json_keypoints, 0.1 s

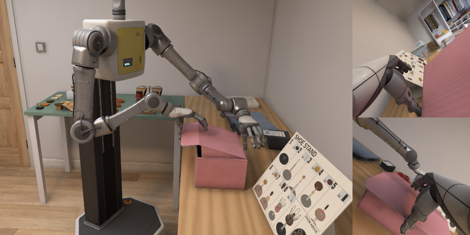R 498 -61 189, 34 20 -92, 79 48 39, 104, tips 9 -10 133, 25 112 135, 7 113 135, -11 113 131. L 755 -15 156, 30 -36 -88, -57 67 -47, 104, tips 9 10 133, 24 -111 135, 7 -113 135, -11 -114 131. Base. Camera 1015 -1222 693, -43 84 -33, 88 47 2
{"right": {"points": [458.0, -84.6, 299.7, 449.7, -90.4, 165.1, 547.0, -31.2, 213.3], "thumb": [8.7, -10.1, 133.0], "index": [24.9, 112.4, 134.8], "middle": [6.5, 112.5, 135.2], "ring": [-11.3, 112.9, 131.2]}, "left": {"points": [718.2, 27.9, 261.8, 719.1, 26.0, 126.8, 790.1, -56.8, 185.1], "thumb": [8.8, 10.0, 133.0], "index": [24.4, -110.7, 135.4], "middle": [6.8, -112.9, 135.3], "ring": [-11.4, -113.5, 130.8]}, "base": [0.0, 0.0, 0.000]}

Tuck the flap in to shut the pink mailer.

{"right": {"points": [465.5, -81.6, 296.8, 460.4, -85.9, 161.9, 556.5, -27.3, 213.2], "thumb": [8.5, -9.7, 132.9], "index": [24.9, 112.5, 135.3], "middle": [6.4, 112.0, 135.2], "ring": [-11.9, 112.8, 131.8]}, "left": {"points": [717.2, 27.9, 262.4, 718.2, 25.9, 127.4, 789.2, -56.9, 185.8], "thumb": [9.2, 10.2, 133.4], "index": [24.5, -112.6, 135.4], "middle": [6.8, -113.0, 135.3], "ring": [-11.4, -112.8, 131.3]}, "base": [0.1, 0.0, 0.000]}
